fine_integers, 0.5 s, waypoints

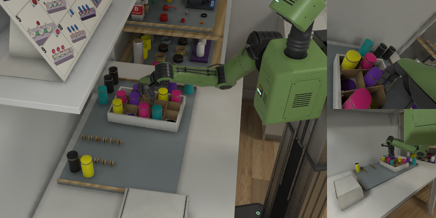R 448 -416 135, -2 -3 -100, 42 -91 2, 59, tips 15 9 125, 24 83 125, 6 84 125, -10 41 65. Base. Camera 636 968 1293, -14 -74 -66, -98 18 0
44824,-41616,13522,30448,6621,-340,5920,1504,928,12469,2423,8325,12539,648,8371,12520,-983,4054,6468,0,0,0

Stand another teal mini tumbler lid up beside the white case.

43612,-42708,13613,30223,6723,-1470,5890,1507,1007,12470,2421,8347,12539,644,8382,12517,-1042,4039,6618,-1,0,0
